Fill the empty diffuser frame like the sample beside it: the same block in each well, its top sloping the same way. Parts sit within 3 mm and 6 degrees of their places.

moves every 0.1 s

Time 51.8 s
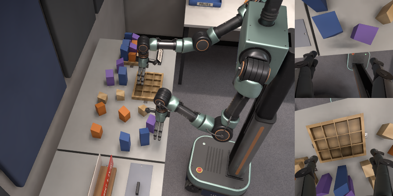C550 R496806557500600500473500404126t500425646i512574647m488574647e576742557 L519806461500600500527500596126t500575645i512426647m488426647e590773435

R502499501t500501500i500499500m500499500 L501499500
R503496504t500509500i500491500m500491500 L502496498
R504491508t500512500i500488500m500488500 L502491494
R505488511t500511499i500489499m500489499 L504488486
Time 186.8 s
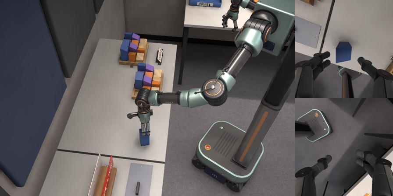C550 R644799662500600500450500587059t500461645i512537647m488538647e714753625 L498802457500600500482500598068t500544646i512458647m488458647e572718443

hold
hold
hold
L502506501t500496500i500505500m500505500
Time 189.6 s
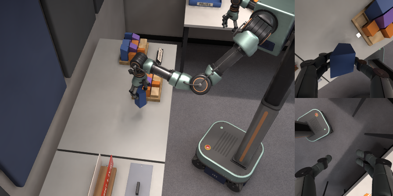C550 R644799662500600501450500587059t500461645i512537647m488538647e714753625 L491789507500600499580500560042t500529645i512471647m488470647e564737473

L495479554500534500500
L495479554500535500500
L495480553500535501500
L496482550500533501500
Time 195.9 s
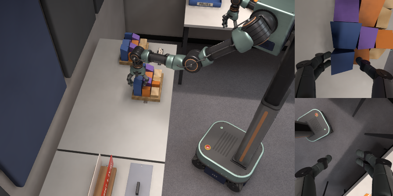C550 R644799663500600500450500587059t500461645i512537647m488538647e714753625 L487810542498600500599502487060t500539645i512462647m488462647e560737512

L503466498
L509461494
L519463488
L529469483500500499500
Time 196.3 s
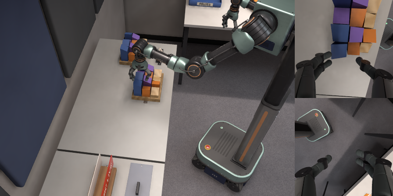C550 R644799663500600500450500587059t500461645i512537647m488538647e714753625 L492796539497600500599502487060t500539645i512462647m488462647e564742505

L535470479
L536472479501500498500
L534475480
L528479484500500498500
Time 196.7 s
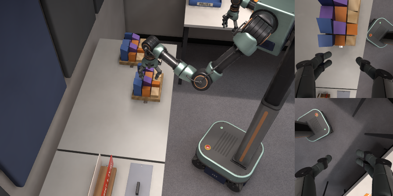C550 R645799663500600500450500587059t500461645i512537647m488538647e714753625 L505786532498600501599502487060t500539645i512462647m488462647e570746489

L518487489
L510493494
L504497497
hold
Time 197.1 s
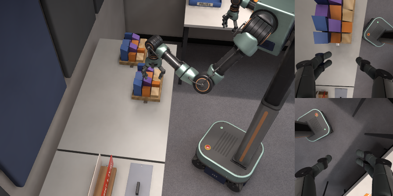C550 R644799663500600500450500587059t500461645i512537647m488538647e714753625 L510782529500600500599501487060t500539645i512462647m488462647e571746484

hold
hold
hold
hold
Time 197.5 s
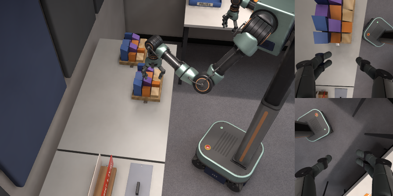C550 R644799663500600500450500587059t500461645i512537647m488538647e714753625 L510782529500600500599500487060t500539645i512462647m488462647e571746484

L501499500
hold
hold
hold
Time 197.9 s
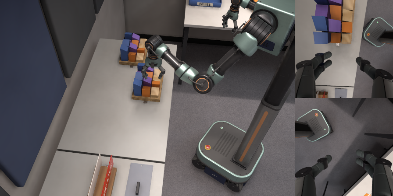C550 R644799663500600500450500587059t500461645i512537647m488538647e714753625 L509782529500600500599500487060t500539645i512462647m488462647e571746484

done
